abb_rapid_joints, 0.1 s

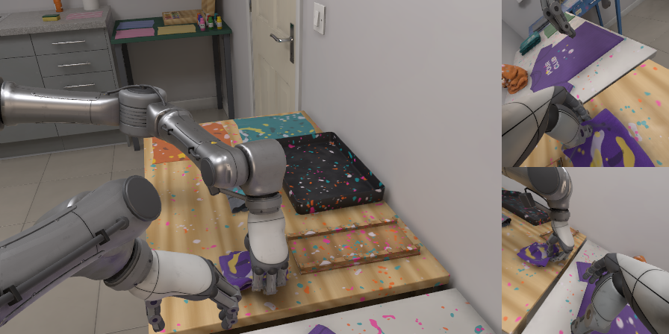R joints 90 86 -89 128 -115 54 -104, 516 -241 933, 0 14 -99, 100 0 0, 77, tips 11 4 134, 25 98 136, 6 98 135, -11 98 132. L joints 79 19 -69 77 87 -72 -20, 651 -90 830, -2 30 -96, 0 96 30, 0, tips 18 -48 131, 25 -63 135, 6 -64 135, -11 -59 132. Torso joints 632. Base. Camera 522 -700 1427, 17 85 -49, 97 -22 -4
T_ROB_R: MoveAbsJ [90.3,86.0,-89.0,128.3,-114.5,54.1,-103.9], vmax, fine, tool0;
T_ROB_R: g_MoveTo 77.2;
T_ROB_R: Set_thumb [11.0,4.2,133.9];
T_ROB_R: Set_index [25.1,97.8,135.5];
T_ROB_R: Set_middle [6.2,97.5,135.3];
T_ROB_R: Set_ring [-11.3,98.1,131.6];
T_ROB_L: MoveAbsJ [78.7,19.0,-69.1,76.6,86.6,-72.0,-19.7], vmax, fine, tool0;
T_ROB_L: g_MoveTo 0.0;
T_ROB_L: Set_thumb [18.4,-48.1,131.4];
T_ROB_L: Set_index [25.2,-63.5,135.3];
T_ROB_L: Set_middle [6.3,-64.4,135.3];
T_ROB_L: Set_ring [-11.2,-58.7,131.7];
Set_torso [632.0];
Set_base [0.0,0.0,0.0];

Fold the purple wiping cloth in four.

T_ROB_R: g_MoveTo 77.3;
T_ROB_R: Set_thumb [11.4,4.0,133.9];
T_ROB_R: Set_index [25.0,97.1,135.4];
T_ROB_R: Set_middle [6.1,97.1,135.2];
T_ROB_R: Set_ring [-11.2,98.3,131.6];
T_ROB_L: MoveAbsJ [78.4,19.3,-68.7,77.0,86.6,-71.4,-19.8], vmax, fine, tool0;
T_ROB_L: g_MoveTo 7.2;
T_ROB_L: Set_thumb [15.9,-36.5,134.0];
T_ROB_L: Set_index [24.7,-65.5,135.4];
T_ROB_L: Set_middle [6.3,-65.9,135.3];
T_ROB_L: Set_ring [-11.2,-66.8,131.7];
